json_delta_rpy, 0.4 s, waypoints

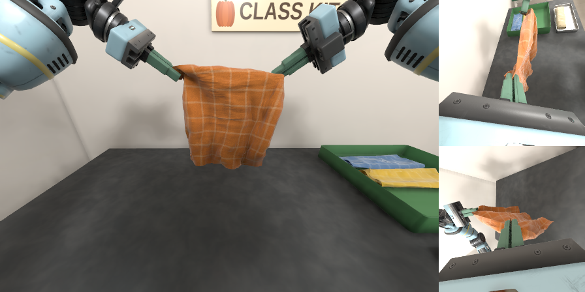R 655 -141 349, 24 75 -62, 29 -66 -69, 3. L 658 108 349, 25 -75 -61, -92 0 -38, 2. Base. Head 0 26. Camera 264 0 346, 90 0 -44, 0 -100 0

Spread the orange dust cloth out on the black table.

{"right": {"position": {"x": 37.2, "y": -0.6, "z": -26.6}, "rotation": {"roll": -1.5, "pitch": -0.2, "yaw": -0.5}, "grip": 0.00}, "left": {"position": {"x": 37.5, "y": -0.2, "z": -27.9}, "rotation": {"roll": 1.7, "pitch": 0.3, "yaw": 1.1}, "grip": 0.00}, "base": {"forward": -0.2, "left": 0.0, "turn_left": 0.0}}
